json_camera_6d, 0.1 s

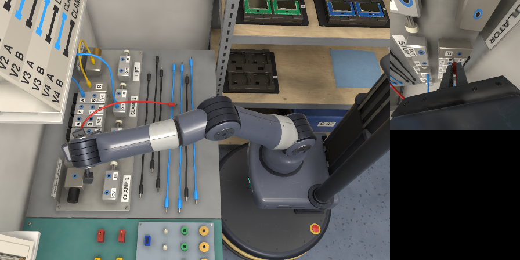R -332 35 1074, -30 -8 95, -88 39 -25, 11. Base. Camera 1073, 4 -48 -88
{"arm": {"position": [-0.332, 0.035, 1.074], "rotation": [0.354, 0.915, 0.191, -0.884, 0.394, -0.251], "gripper": 0.011}, "base": [0.000, 0.000, 0.000]}

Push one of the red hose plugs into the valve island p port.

{"arm": {"position": [-0.354, 0.036, 1.087], "rotation": [0.340, 0.890, 0.304, -0.867, 0.421, -0.264], "gripper": 0.000}, "base": [0.000, 0.000, 0.000]}
